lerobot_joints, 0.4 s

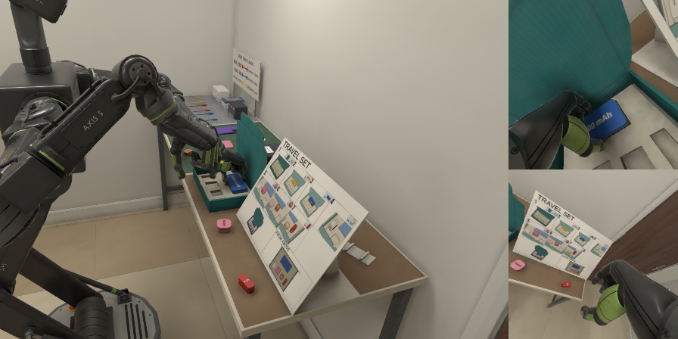R joints 106 100 -68 124 86 -94 36, 330 -448 330, -1 -1 -100, 97 -26 -1, 30, tips 15 16 124, 15 78 125, 6 44 75, -10 40 66, -21 39 60. L joints 82 11 -107 82 41 -63 89, 574 -13 34, 7 0 -100, -100 2 -7, 34, tips 15 -14 124, 15 -81 125, 6 -45 63, -10 -43 56, -22 -42 51. Torso joints 459. Base. Camera 181 -1074 680, 36 81 -47, 93 -37 6
{"right_j1.pos": 106.1, "right_j2.pos": 100.0, "right_j3.pos": -67.9, "right_j4.pos": 123.7, "right_j5.pos": 85.7, "right_j6.pos": -94.3, "right_j7.pos": 36.0, "right_grip.pos": 31, "right_thumb_x.pos": 15.1, "right_thumb_y.pos": 15.8, "right_thumb_z.pos": 124.4, "right_index_x.pos": 15.2, "right_index_y.pos": 77.7, "right_index_z.pos": 125.4, "right_middle_x.pos": 6.3, "right_middle_y.pos": 43.5, "right_middle_z.pos": 74.7, "right_ring_x.pos": -9.7, "right_ring_y.pos": 40.1, "right_ring_z.pos": 66.4, "right_little_x.pos": -21.4, "right_little_y.pos": 38.8, "right_little_z.pos": 60.0, "left_j1.pos": 82.5, "left_j2.pos": 11.4, "left_j3.pos": -107.0, "left_j4.pos": 81.8, "left_j5.pos": 40.9, "left_j6.pos": -63.2, "left_j7.pos": 88.9, "left_grip.pos": 36, "left_thumb_x.pos": 15.3, "left_thumb_y.pos": -13.7, "left_thumb_z.pos": 124.3, "left_index_x.pos": 15.0, "left_index_y.pos": -81.0, "left_index_z.pos": 125.5, "left_middle_x.pos": 6.3, "left_middle_y.pos": -44.6, "left_middle_z.pos": 62.6, "left_ring_x.pos": -10.4, "left_ring_y.pos": -43.2, "left_ring_z.pos": 56.1, "left_little_x.pos": -22.1, "left_little_y.pos": -42.0, "left_little_z.pos": 50.6, "t1.pos": 459.4, "forward.pos": 0.0, "left.pos": 0.0, "turn_left.pos": 0.0}

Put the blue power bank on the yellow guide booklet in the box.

{"right_j1.pos": 106.1, "right_j2.pos": 100.0, "right_j3.pos": -68.0, "right_j4.pos": 123.7, "right_j5.pos": 85.7, "right_j6.pos": -94.3, "right_j7.pos": 36.0, "right_grip.pos": 31, "right_thumb_x.pos": 15.3, "right_thumb_y.pos": 16.3, "right_thumb_z.pos": 124.6, "right_index_x.pos": 15.3, "right_index_y.pos": 77.9, "right_index_z.pos": 125.4, "right_middle_x.pos": 6.3, "right_middle_y.pos": 43.5, "right_middle_z.pos": 74.9, "right_ring_x.pos": -9.7, "right_ring_y.pos": 40.1, "right_ring_z.pos": 66.5, "right_little_x.pos": -21.3, "right_little_y.pos": 38.8, "right_little_z.pos": 60.0, "left_j1.pos": 82.4, "left_j2.pos": 11.4, "left_j3.pos": -107.0, "left_j4.pos": 81.8, "left_j5.pos": 40.7, "left_j6.pos": -63.2, "left_j7.pos": 89.0, "left_grip.pos": 39, "left_thumb_x.pos": 15.2, "left_thumb_y.pos": -10.1, "left_thumb_z.pos": 124.3, "left_index_x.pos": 15.1, "left_index_y.pos": -84.4, "left_index_z.pos": 125.5, "left_middle_x.pos": 6.3, "left_middle_y.pos": -44.6, "left_middle_z.pos": 62.6, "left_ring_x.pos": -10.7, "left_ring_y.pos": -42.6, "left_ring_z.pos": 55.9, "left_little_x.pos": -21.4, "left_little_y.pos": -41.2, "left_little_z.pos": 51.3, "t1.pos": 459.4, "forward.pos": 0.0, "left.pos": 0.0, "turn_left.pos": 0.0}
